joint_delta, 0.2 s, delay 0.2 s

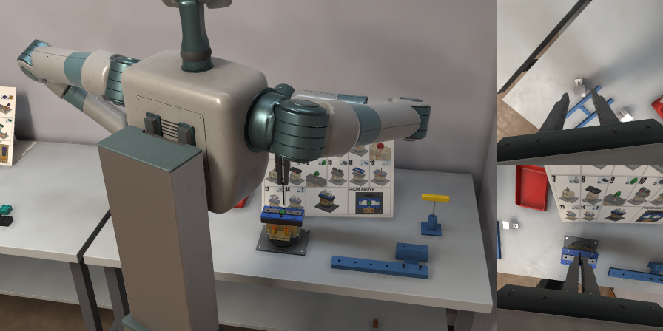R joints 72 13 -93 121 -109 92 84, 405 25 1057, 0 0 -100, 40 -92 0, 7. L joints 64 85 -126 134 36 -52 -33, 230 437 913, 0 0 -100, 98 -21 0, 52. Torso joints 930. Base. Camera -837 -801 2019, 68 52 -52, 59 -81 -4

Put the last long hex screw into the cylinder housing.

R487500488490481491494493 B500500500
